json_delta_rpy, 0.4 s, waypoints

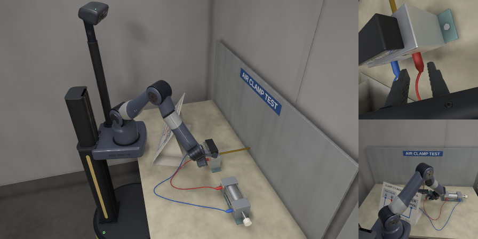R 508 -176 80, 29 57 -77, 15 -82 -55, 31. Base. Camera 329 -1244 1119, 4 82 -58, 100 -6 -3

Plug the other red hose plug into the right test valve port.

{"arm": {"position": {"x": -21.5, "y": -41.9, "z": 71.3}, "rotation": {"roll": 0.0, "pitch": 0.0, "yaw": 0.1}}, "base": {"forward": 0.2, "left": 0.0, "turn_left": 0.0}}
